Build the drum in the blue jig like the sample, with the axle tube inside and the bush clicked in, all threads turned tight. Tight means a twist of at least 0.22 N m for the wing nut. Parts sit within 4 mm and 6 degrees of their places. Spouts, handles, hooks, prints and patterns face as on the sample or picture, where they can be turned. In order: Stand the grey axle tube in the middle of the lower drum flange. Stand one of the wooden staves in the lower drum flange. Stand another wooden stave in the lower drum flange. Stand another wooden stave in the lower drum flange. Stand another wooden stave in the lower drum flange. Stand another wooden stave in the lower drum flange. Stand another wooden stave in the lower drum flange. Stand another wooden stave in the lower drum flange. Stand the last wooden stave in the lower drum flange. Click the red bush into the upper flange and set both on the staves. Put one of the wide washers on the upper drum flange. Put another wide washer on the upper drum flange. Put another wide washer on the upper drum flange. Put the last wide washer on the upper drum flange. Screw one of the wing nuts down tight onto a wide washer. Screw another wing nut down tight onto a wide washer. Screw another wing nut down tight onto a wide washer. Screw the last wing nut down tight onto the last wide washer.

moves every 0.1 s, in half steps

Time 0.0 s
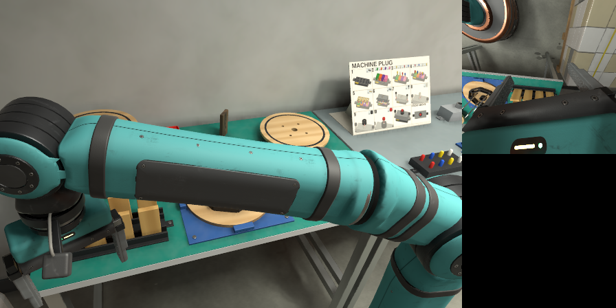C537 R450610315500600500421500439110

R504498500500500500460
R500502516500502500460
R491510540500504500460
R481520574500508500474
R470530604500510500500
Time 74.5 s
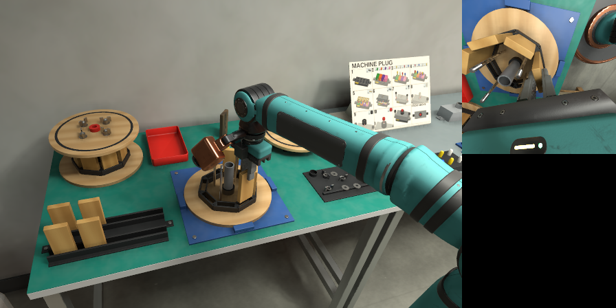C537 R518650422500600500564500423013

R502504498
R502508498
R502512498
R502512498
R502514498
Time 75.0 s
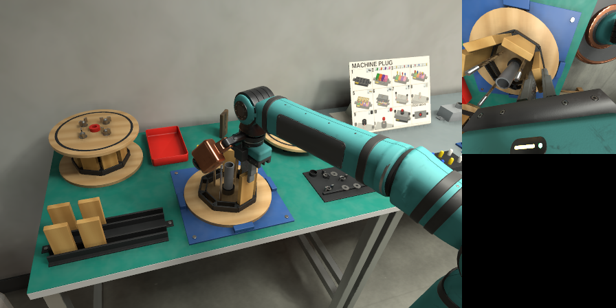C537 R518652422500600500564500423013

R502514498
R502514500
R500512500
R500512500
R500512498
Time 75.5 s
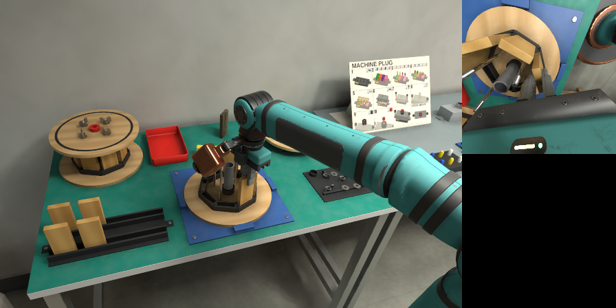C537 R518655422500600500564500423013

R502512498
hold
hold
hold
R500498498500500500515
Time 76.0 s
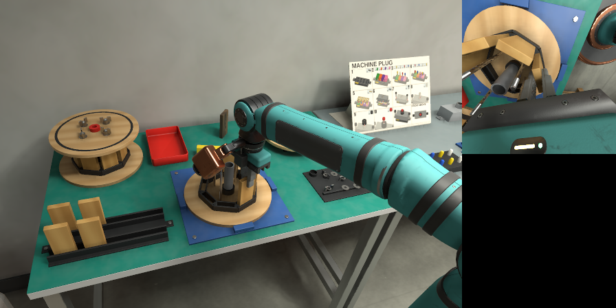C537 R518657422500600500564500423014

hold
hold
R502498498
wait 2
R502470498
R500440498
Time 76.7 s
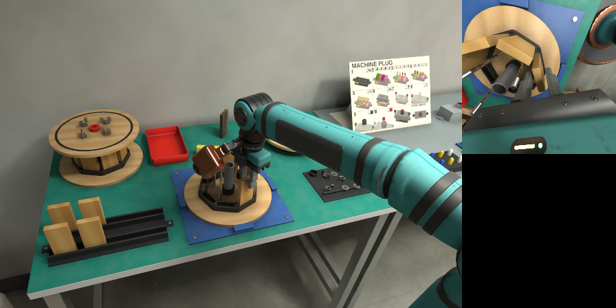C537 R518656422500600500564500423028

R496402498
R486382494
R456396481500506500500
R421426465500510500500
R391468452500514500500
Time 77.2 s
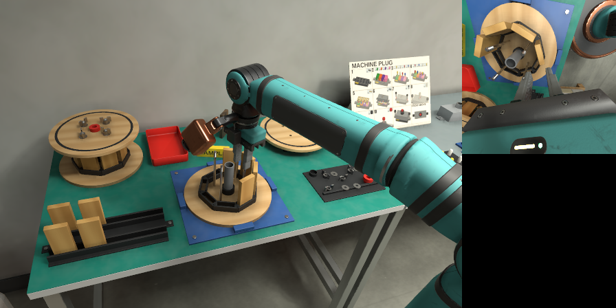C537 R511636419500600500562500421028

R373496446500514500512
R369514442500514500500
R365518442500514500500
R365520442500516502500
R365522442500516502500
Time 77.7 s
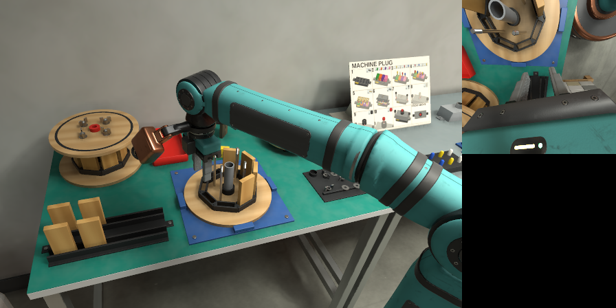C537 R484639408501600500553500415040

R365522442500516502500
R367522442500516502500
R367520442500516502500
R367520442500514502500
R365520442498514502500
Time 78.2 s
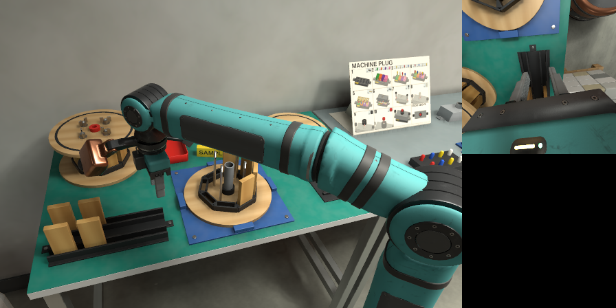C537 R457643396500600501544500410040

R365522442498514502500
R367520444498516502500
R371520444500516502500
R379518448500514500500
R393516454500512500500
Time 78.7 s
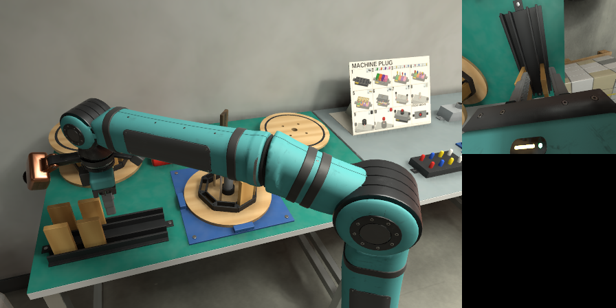C537 R430647385501600500534500406040

R417512465500510500500
R440508473500508502500
R468502484
R486500492
hold
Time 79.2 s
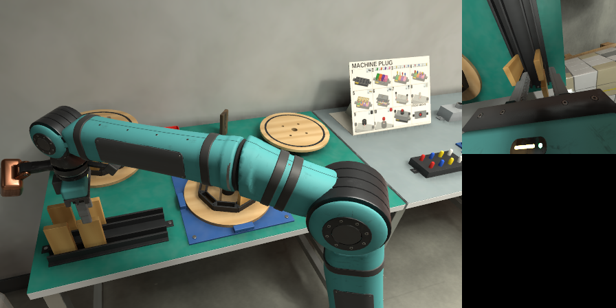C537 R420649381500600500530500405040

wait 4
R504496500
hold
hold
R504496500
hold
hold
R500512500500500500494
R496530500
R496546498
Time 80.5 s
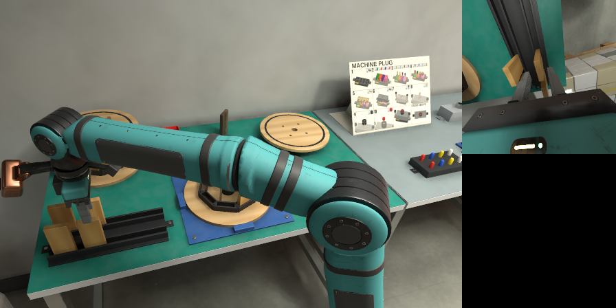C537 R420651381500600500530500405034

R498550498
R502544498
R504534500
hold
R502508500
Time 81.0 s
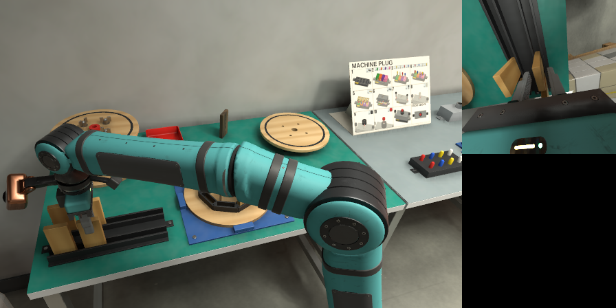C537 R419660381500600500530500405034

R502500500
hold
hold
R502496500500502500466
hold
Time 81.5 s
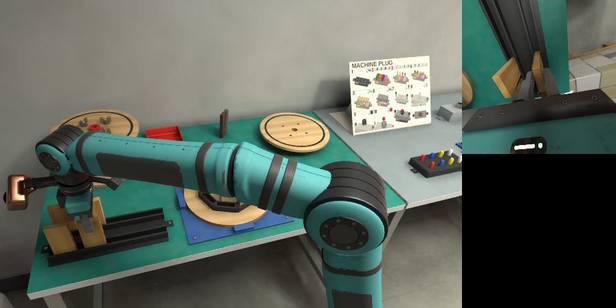C537 R419660381500600500530500405022

hold
hold
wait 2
R504470500
R508446502500498500500
R528428522500496502500
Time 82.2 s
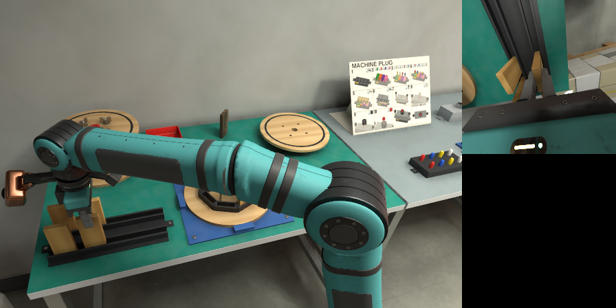C537 R419657381500600500529500404013

R551432545500492500500
R577448571500488500500
R595462587500486500500
R603474596500484500500
R606478598500484500500
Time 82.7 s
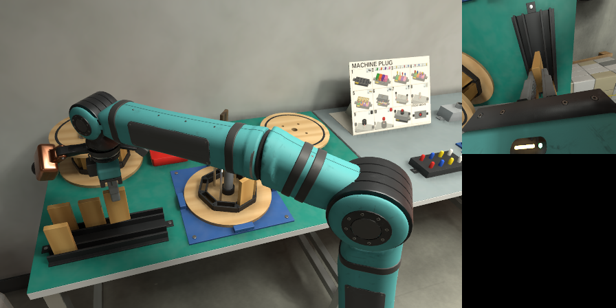C537 R435647397500600500538500407013

R606478598500484500500
R606480598500484500500
R606480598502484500500
R606480598502484498500
R606478598502484498500
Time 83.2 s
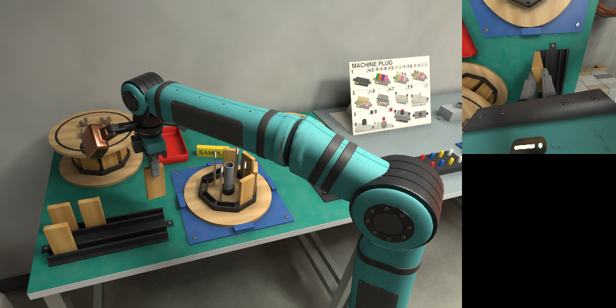C537 R456643416500600500548500412013

R606480598500484498500
R604480600500484500500
R606480600500484500500
R606480598502484500500
R606480598502484498500
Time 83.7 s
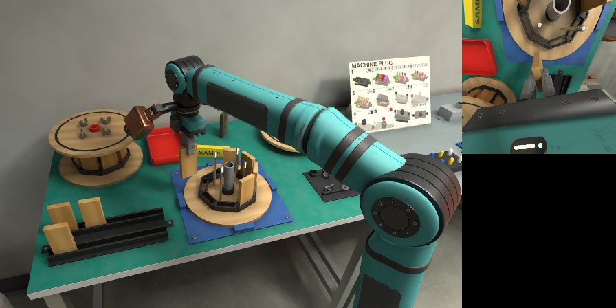C537 R477640437499600500558500419013

R605484596502486498500
R599492592500486498500
R573524569500490500500
R545556541
R518568516
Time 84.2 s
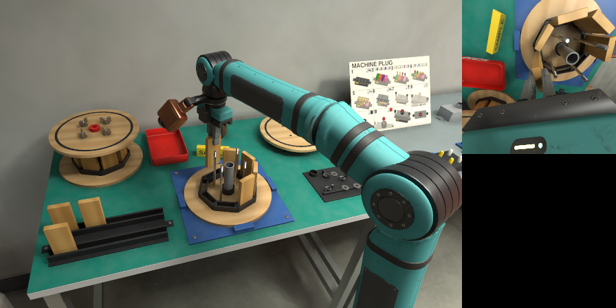C537 R493644451500600499564500423013

R506560502
R502534498
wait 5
R500498498
hold
R498498498
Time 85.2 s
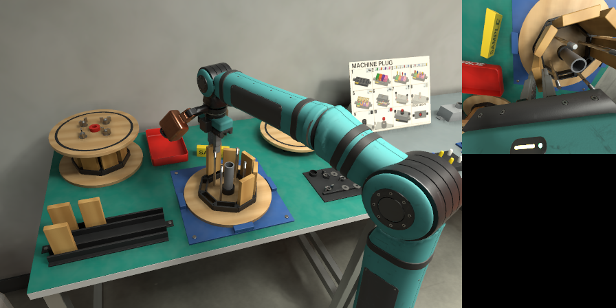C537 R493650452500600500564500423013

hold
R500498498
hold
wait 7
R502500498
R502504498
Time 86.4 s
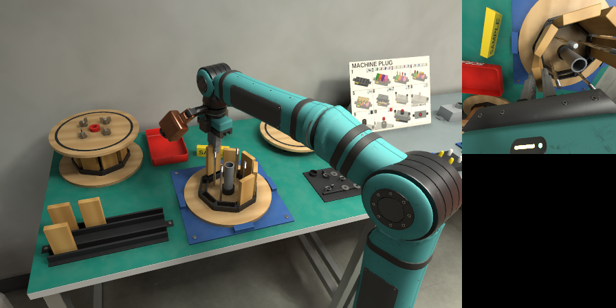C537 R493650451500600500564500423013

R502508498
R502510498
R502512498
R502512498
R500512498
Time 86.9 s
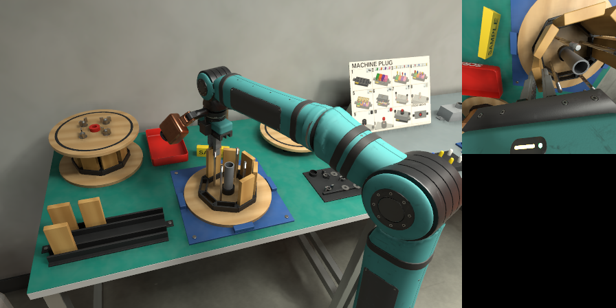C537 R493653451500600500564500423013

R500512498
R500514500
R502514498
R502514498
R502510498
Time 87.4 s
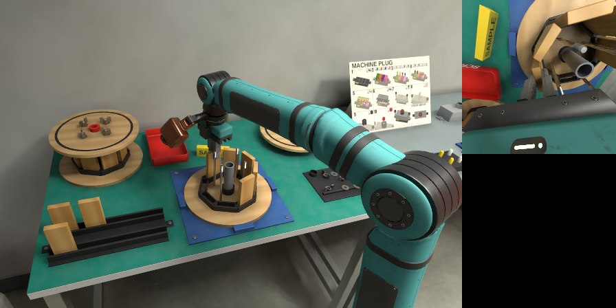C537 R493656451500600500564500423013

hold
hold
hold
hold
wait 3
R502498498500500500515
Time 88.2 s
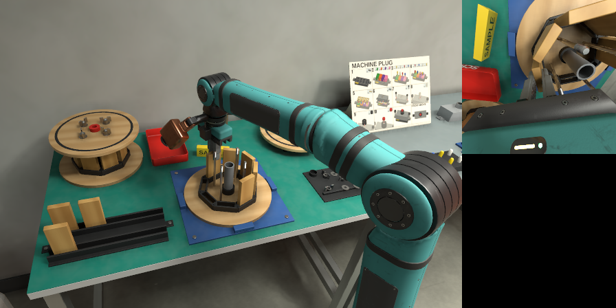C537 R493657451500600500564500423017

hold
hold
hold
R500470500
R500440500
R500400500
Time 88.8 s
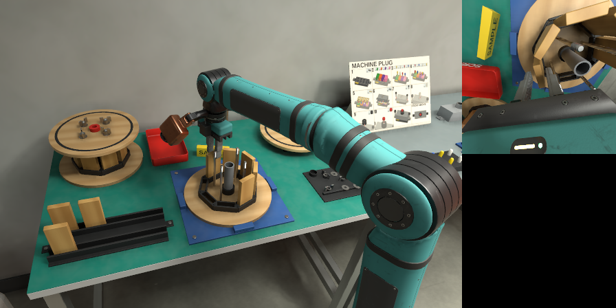C537 R493652452500600500564500423028

R500374496
R490360490
R476364480500502500500
R447396461500508498500
R417434443500512498500
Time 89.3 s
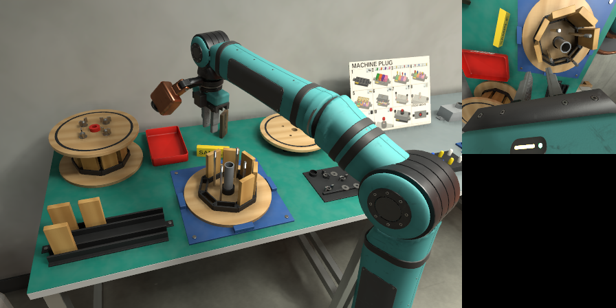C537 R490628449500600500563500423028

R395480426500516500500
R385512420500516500512
R385532418500516500500
R385538418500516500500
R383542418500516502500
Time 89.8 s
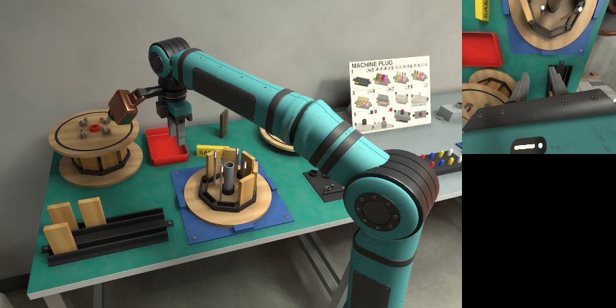C537 R465630433501600500553500415040

R385542418500516502500
R385542418500516502500
R385542418500518502500
R385540418500518502500
R385542420500518502500
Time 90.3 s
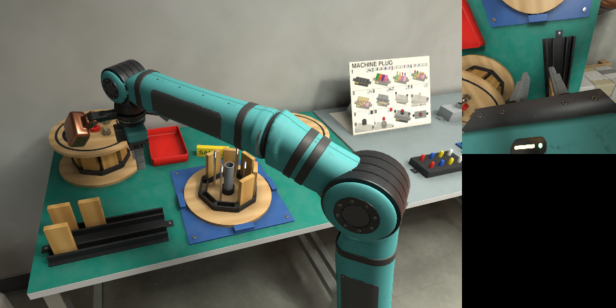C537 R441639416500600500542500409040

R385540420500516502500
R387540420500516502500
R395538426498514502500
R407534435498514500500
R429524449
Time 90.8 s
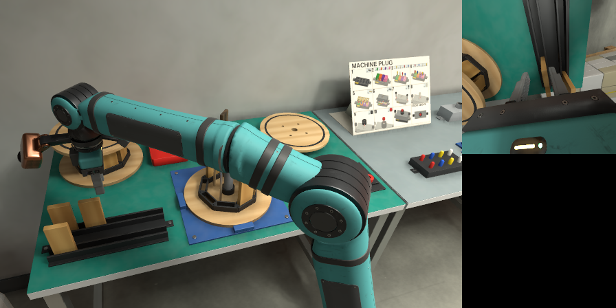C537 R419647402500600500532500405040

R449516461500508500500
R472508478500504502500
hold
hold
hold
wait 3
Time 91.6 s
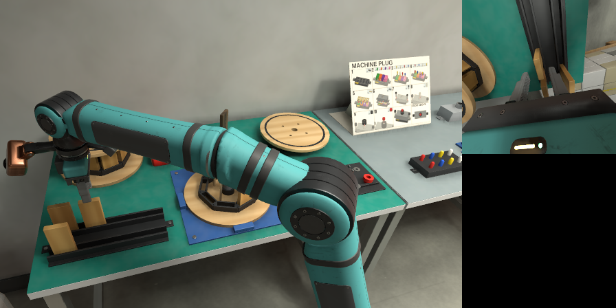C537 R414649398500600500530500405040

R504496500
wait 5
R502512500500500500494
R502528500
R502546500500502500500
R502550500
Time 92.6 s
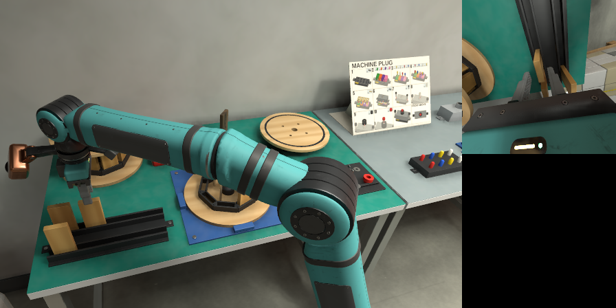C537 R414652398500600500530500405034

R502544500
R502534500
hold
R502508498
hold
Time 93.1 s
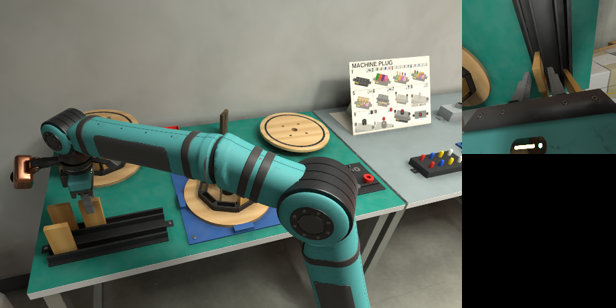C537 R414660398500600500529500404034

hold
hold
R502496500500500500466
hold
hold
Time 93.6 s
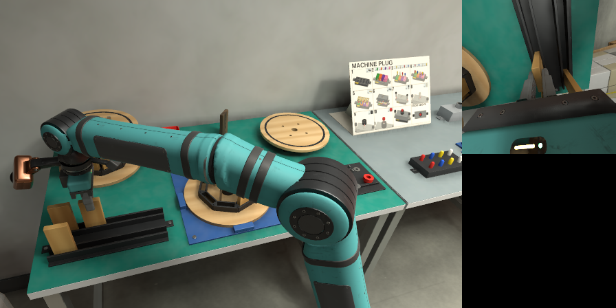C537 R414660398500600500529500404013

hold
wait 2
R504472500
R508448502
R536430507500504500500
R570432513500508500500
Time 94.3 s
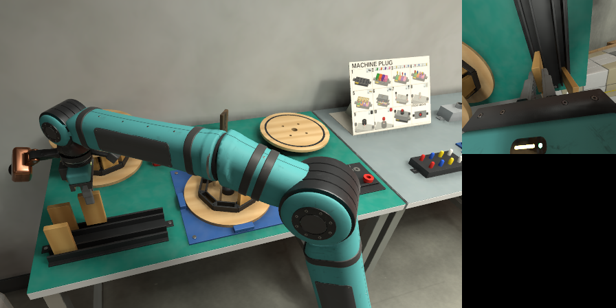C537 R415654398500600500529500404013

R606450522500512500500
R626466526500516500500
R634480526500516500500
R636484528500516500500
R636486528500516500500
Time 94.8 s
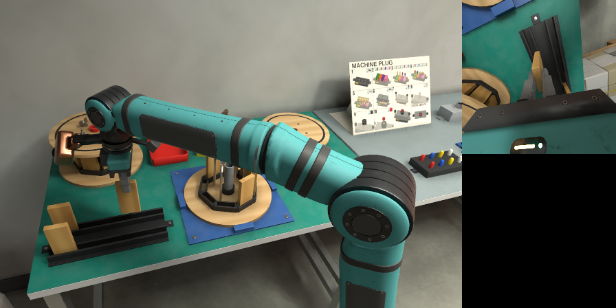C537 R441647404500600500518500402013

R638486528500516500500
R638486528502516500500
R638486528502516500500
R638484528502516500500
R636484528500516498500
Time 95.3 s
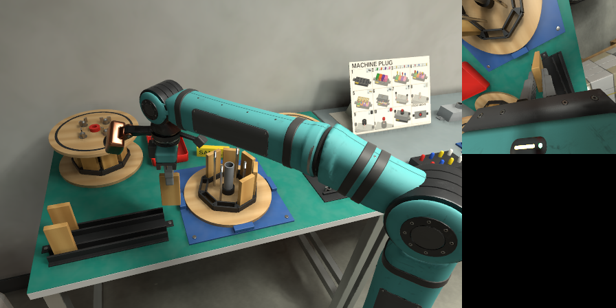C537 R465645409499600500508500400013

R636486528500516498500
R636486528500516498500
R636486528500516500500
R634488526500516500500
R614506522500514500500
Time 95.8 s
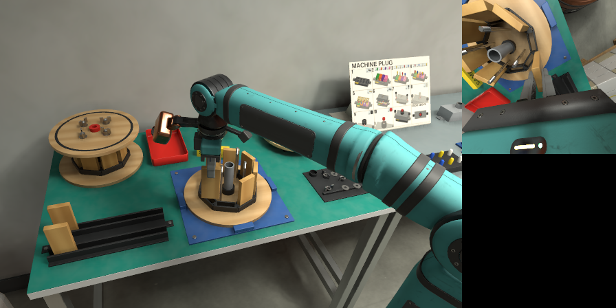C537 R495643415499600500495500400013

R590524517502512498500
R554538511
R528540504
R508528500
hold
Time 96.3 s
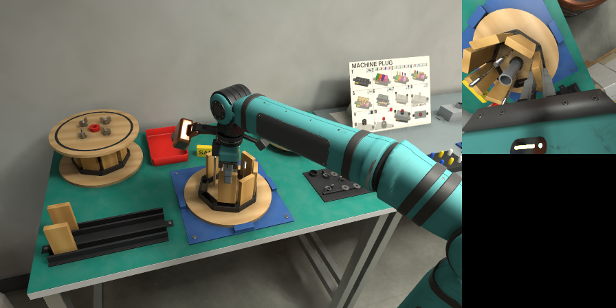C537 R504650417500600500491500400013

hold
hold
hold
hold
hold
hold
R500498498
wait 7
R502498498
R502500496
R502504496
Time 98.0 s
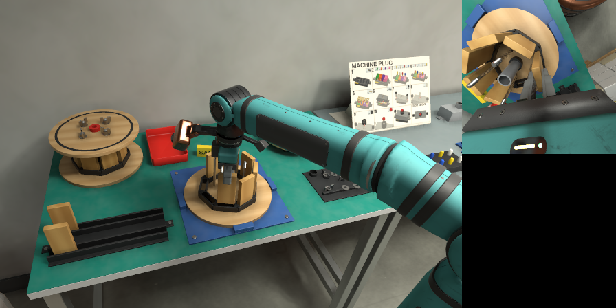C537 R504650417500600500491500400013

R502508498
R502510498
R502512498
R502512498
R502514498
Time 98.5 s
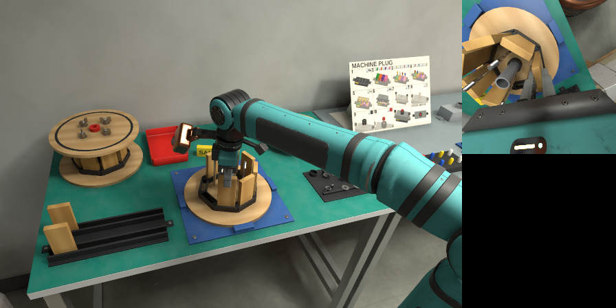C537 R504653417500600500491500400013

R500514498
R500514498
R500512500
R502512500
R502512500
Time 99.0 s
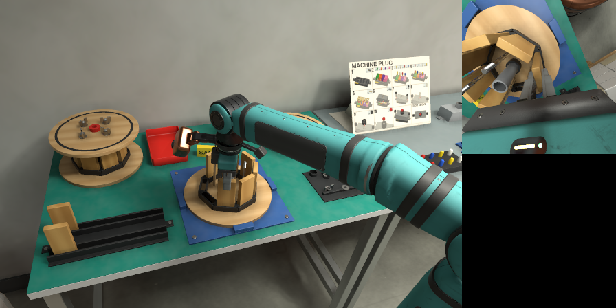C537 R504656417500600500491500400013

R502508498
hold
hold
R502498498500500500515
hold
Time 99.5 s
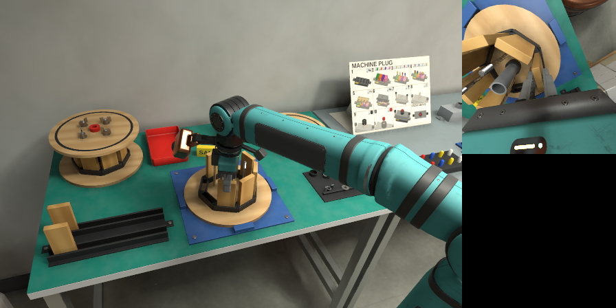C537 R504657417500600500491500400027

hold
hold
hold
hold
hold
